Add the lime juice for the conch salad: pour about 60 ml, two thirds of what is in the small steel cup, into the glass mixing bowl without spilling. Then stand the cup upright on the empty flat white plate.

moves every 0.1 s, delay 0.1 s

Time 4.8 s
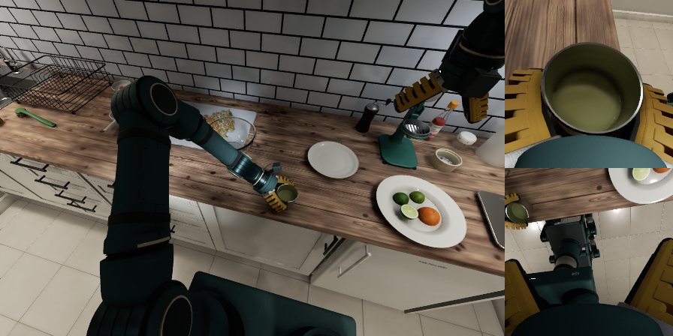C551 R587566337500600500597500474087e575517253 L528657345581548466462500408063e448563338

L500500500500500500490
hold
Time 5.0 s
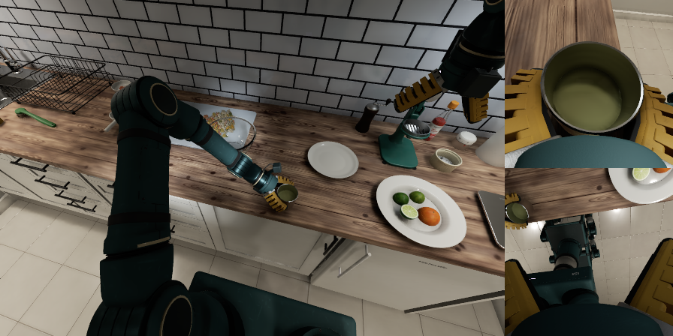C551 R587566337500600500597500474087e575517253 L528657345581548467462500408061e448563338

hold
L499494501
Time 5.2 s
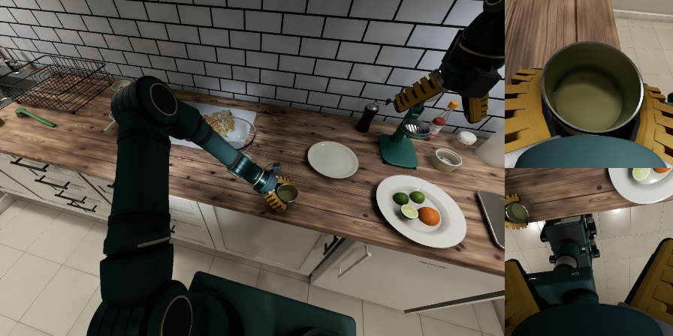C551 R587566337500600500597500474087e575517253 L528657345581548467462500408061e448563338

L498486502500499500500
L494474507500497500500
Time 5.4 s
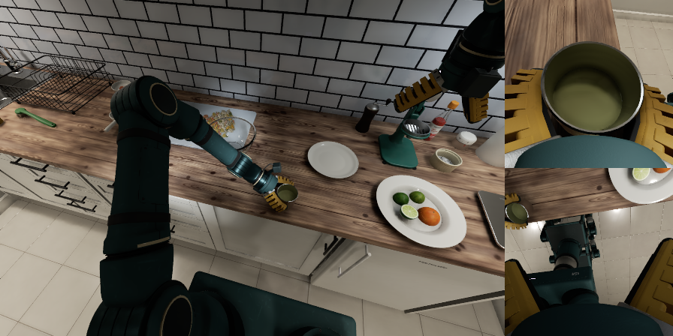C551 R587566337500600500597500474087e575517253 L527656345581548467462500407061e447561336

L489465512500495500500
L482461520500492500500
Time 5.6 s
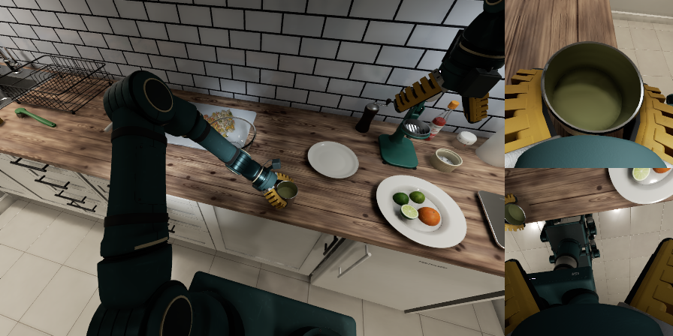C551 R587566337500600500597500474087e575517253 L526650347582549469465500406061e445555333

L477463526500489500500
L472467533500487500500
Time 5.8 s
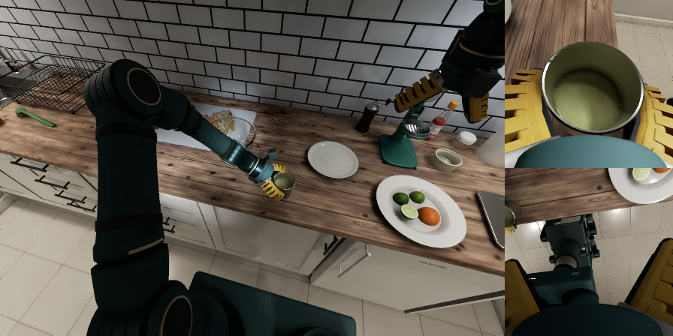C551 R587566337500600500597500474087e575517253 L522641352584549475471500404061e442549328

L470472535500487500500
L466476538500487501500
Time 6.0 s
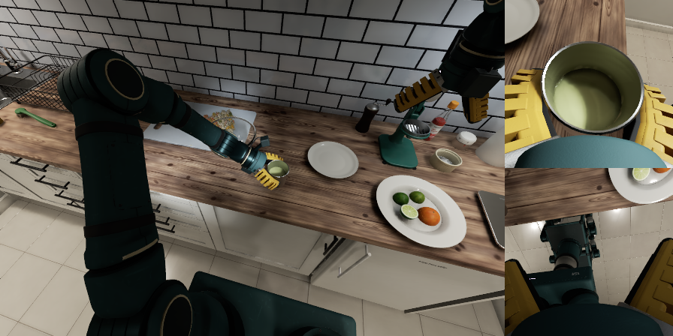C551 R587566337500600500597500474087e575517253 L516635359586549483481500402061e438545325

L465480538501488503500
L465483539502489506500
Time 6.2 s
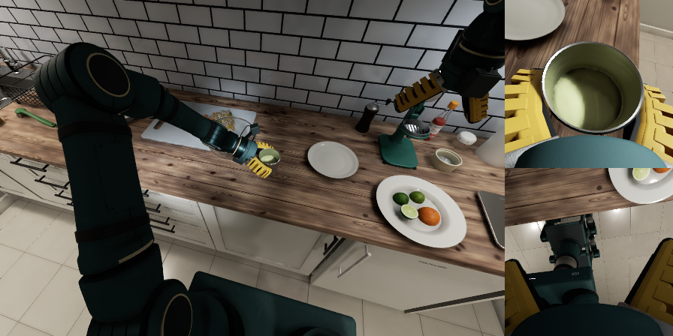C551 R587566337500600500597500474087e575517253 L508630367586550491490500401061e436543322

L464487539503489508500
L465490538503490508500
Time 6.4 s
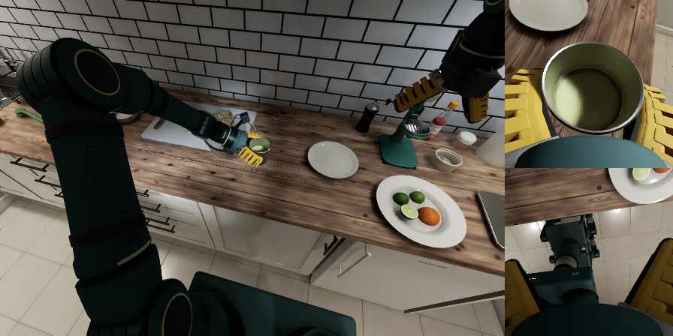C551 R587566337500600500597500474087e575517253 L501627375584554499498501400061e435541320

L463492540503491509500
L464494540503493510500
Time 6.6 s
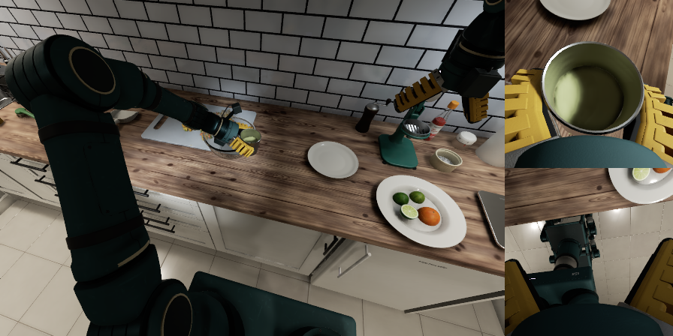C551 R587566337500600500597500474087e575517253 L493625383580559506505503400061e435540320

L463496540503494510500
L464498539503495509500
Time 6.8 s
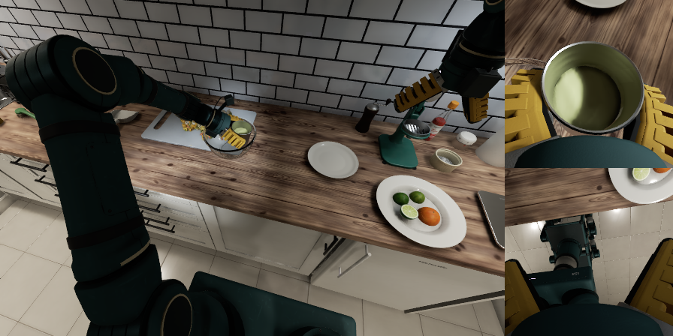C551 R587566337500600500597500474087e575517253 L485624392575565511509506401061e436541321

L466499538503497508500
L470500533502498507500
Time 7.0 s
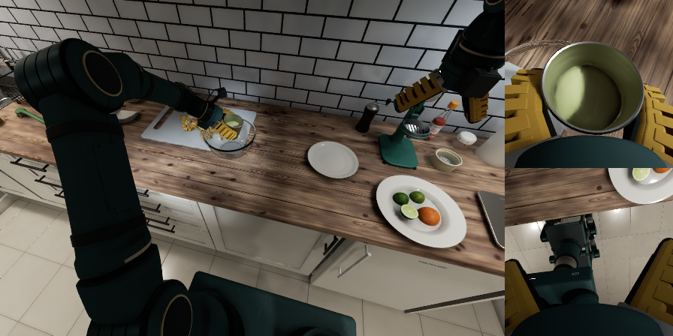C551 R587566337500600500597500474087e575517253 L477623400571569514512508401061e436544323

L477501526502498505500
L483501518501499503500
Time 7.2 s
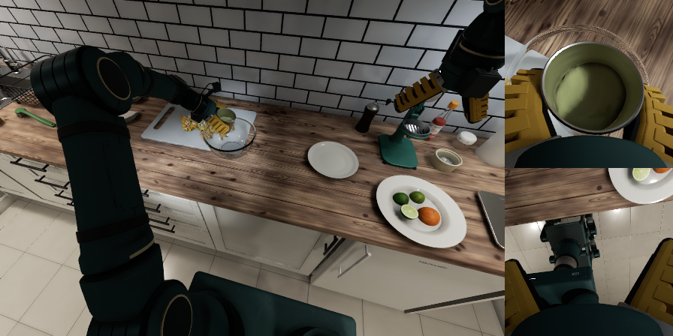C551 R587566337500600500597500474087e575517253 L471623406567572516512510401061e437547326

L489501511501500502500
L495501506
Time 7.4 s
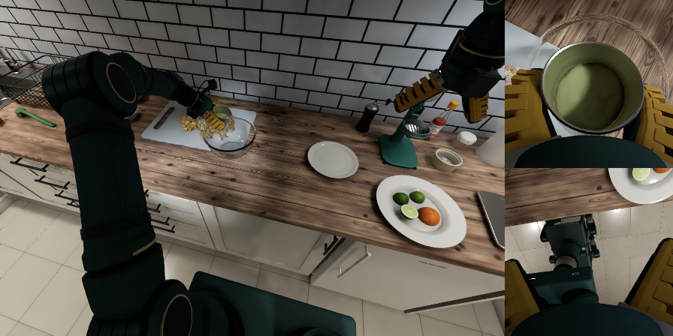C551 R587566337500600500597500474087e575517253 L468624410566573517513511401061e437549327

hold
L500499500
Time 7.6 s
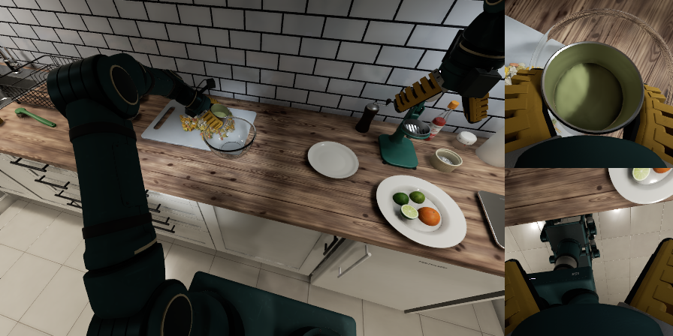C551 R587566337500600500597500474087e575517253 L467624411565574517512512401061e437549327

hold
hold
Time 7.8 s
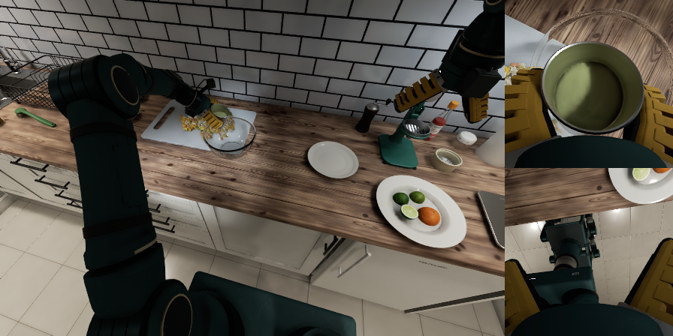C551 R587566337500600500597500474087e575517253 L467624411565574517513512401061e437549327

hold
hold
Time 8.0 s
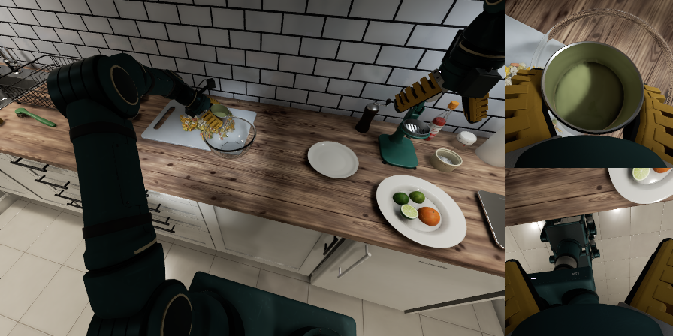C551 R587566337500600500597500474087e575517253 L467624411565574517513512401061e437549327

hold
hold
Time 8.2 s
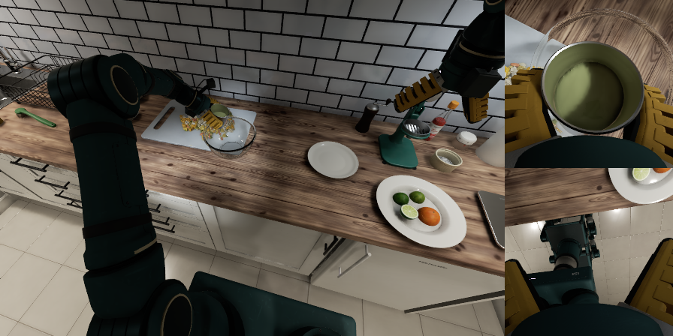C551 R587566337500600500597500474087e575517253 L467624411565574517513512401061e437549327

hold
hold
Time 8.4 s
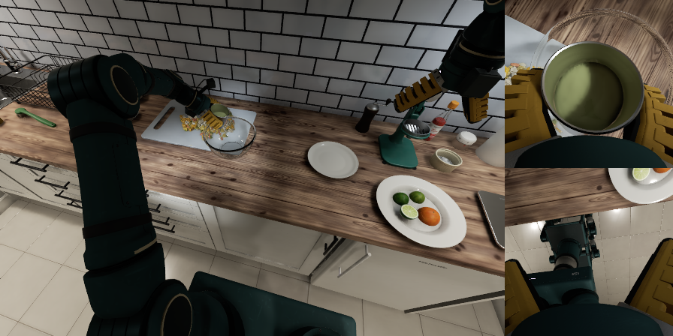C551 R587566337500600500597500474087e575517253 L467624411565574517513512401061e437549327

L500500500500500501500
L500500500501500504500
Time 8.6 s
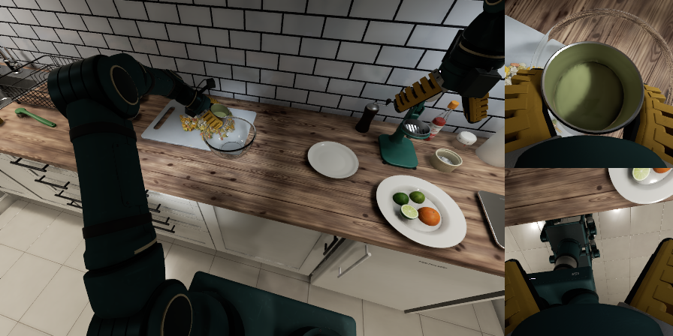C551 R587566337500600500597500474087e575517253 L467624411565574517513512401061e437549327

L500500500502500508500
L500502499502500513500
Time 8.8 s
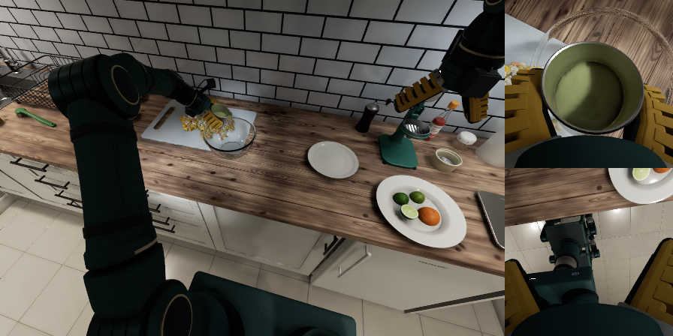C551 R587566337500600500597500474087e575517253 L467624411563576518512513402061e439548327

L502504499503500516500
L503506500503500516500
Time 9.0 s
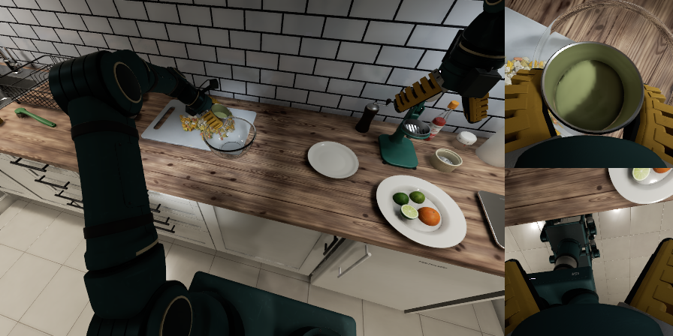C551 R587566337500600500597500474087e575517253 L467625411554582519511516402061e442546326

L503508500503500516500
L503508499503500516500
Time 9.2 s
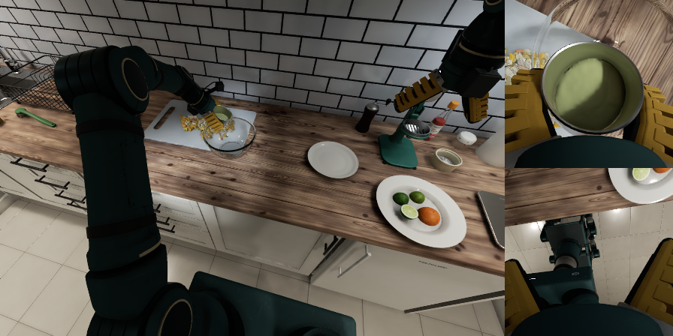C551 R587566337500600500597500474087e575517253 L468626411545587521509519402061e446544326

L503506499503500515500
L502504499503500513500
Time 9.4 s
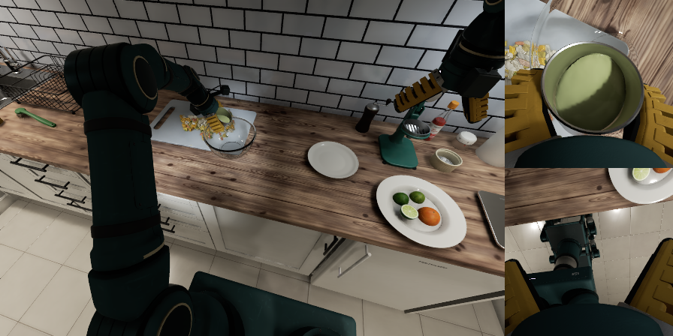C551 R587566337500600500597500474087e575517253 L469628411534591523506522403061e451543325

L502504499503500513500
L501503500503500513500
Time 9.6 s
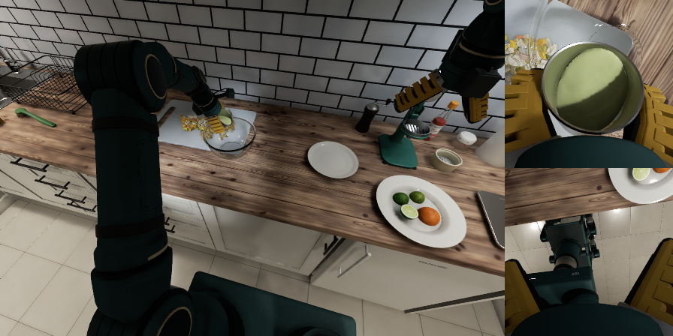C551 R587566337500600500597500474087e575517253 L469629411526593525504525403061e455541325

L502501500503499512500
L502500500502499511500
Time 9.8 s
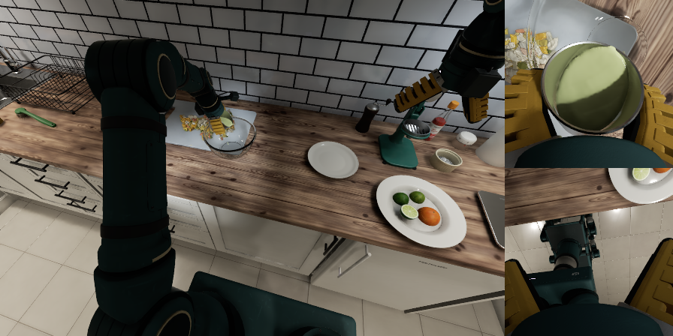C551 R587566337500600500597500474087e575517253 L469630411517595527501527404061e460541324

L502501499502500511500
L501502499502500510500
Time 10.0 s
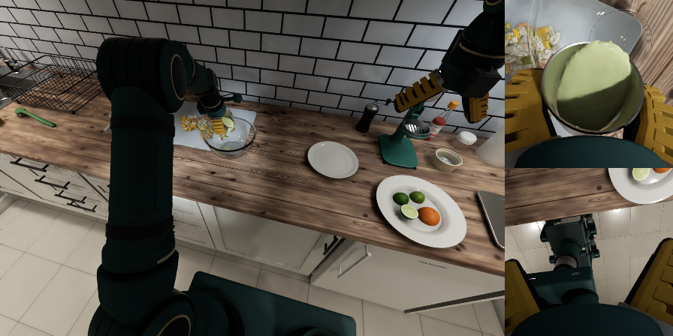C551 R587566337500600500597500474087e575517253 L470630411510595528500529404061e464540324

L501501499502500509500
L502501500502500509500
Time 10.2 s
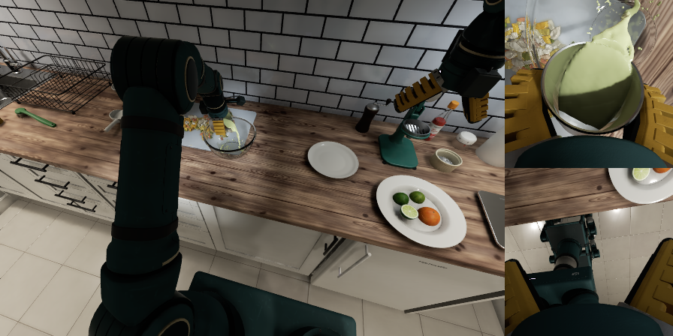C551 R587566337500600500597500474087e575517253 L470630410503595530498530405061e468540323

L502501500502500508500
L502501500501500507500
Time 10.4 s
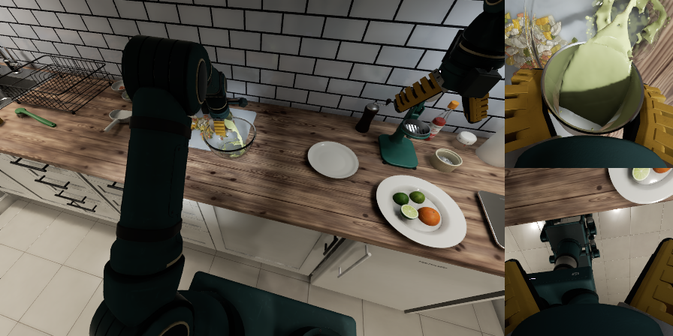C551 R587566337500600500597500474087e575517253 L470631410497595532495531405061e472540323

L501500499501500506500
L501500499501500504500
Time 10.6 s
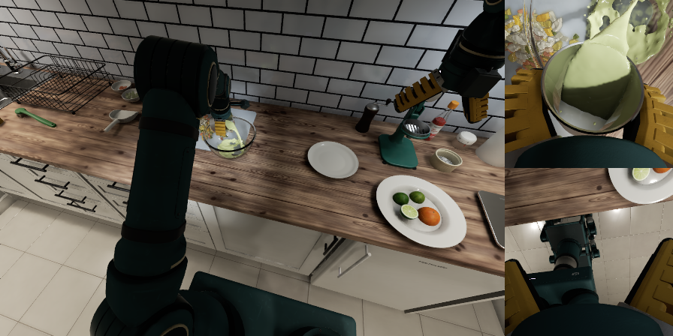C551 R587566337500600500597500474087e575517253 L470631410492594532494532405061e475541322

L501500500500500502500
L500500500500500501500
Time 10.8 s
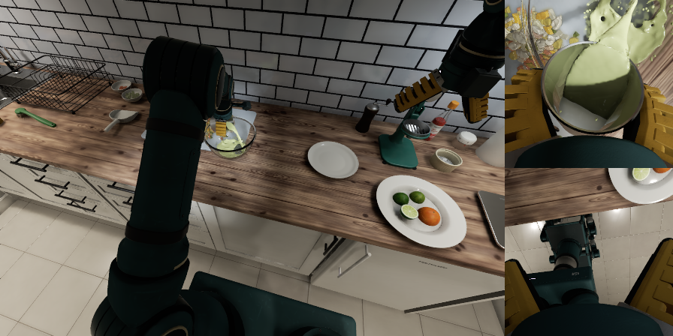C551 R587566337500600500597500474087e575517253 L471631410490594533493532406061e476541322

L500500500
hold
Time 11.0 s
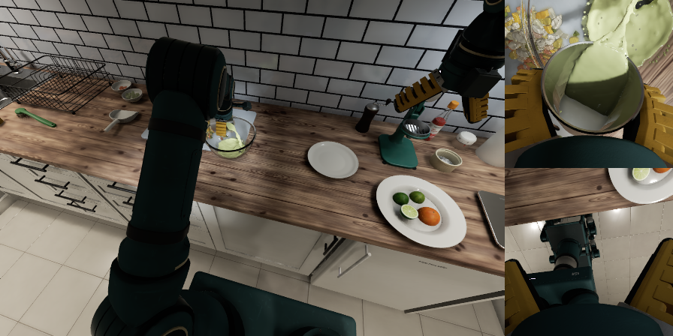C551 R587566337500600500597500474087e575517253 L471631410489594533493532406061e476541322

hold
L499499500499500495500
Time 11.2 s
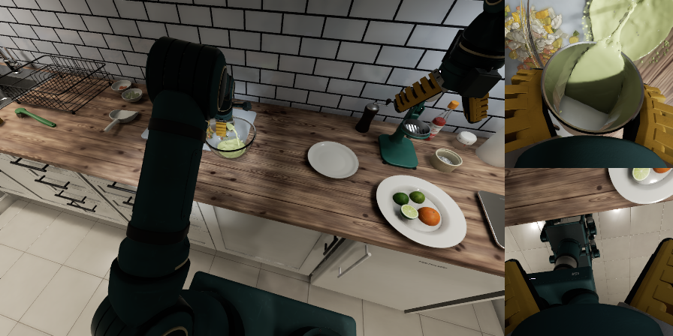C551 R587566337500600500597500474087e575517253 L471631410489594533493532406061e476541322

L498498500498500489500
L496497501497500485500
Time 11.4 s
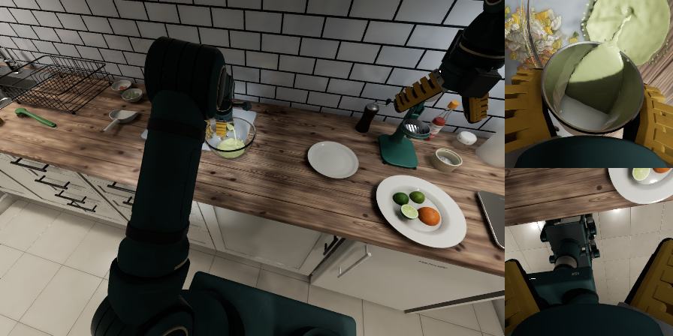C551 R587566337500600500597500474087e575517253 L470631410494595532495532405061e471540323

L496496501496500483500
L497496501496500481500
